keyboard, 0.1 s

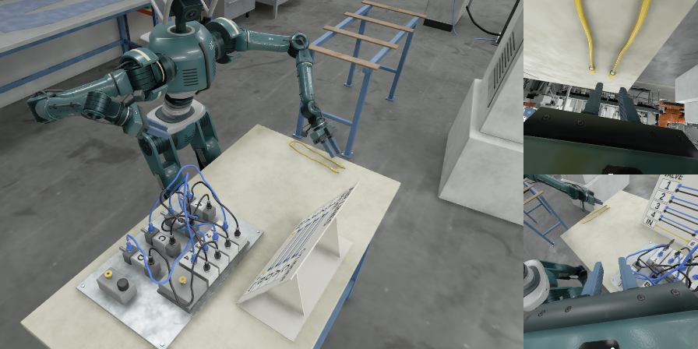R -254 704 974, 74 60 30, 38 -1 -92, 28. L 369 983 1274, 56 65 -51, 68 0 74, 28. Base. Camera 1038, 4 66 75, 100 -6 0

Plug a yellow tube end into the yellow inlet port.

L> f1
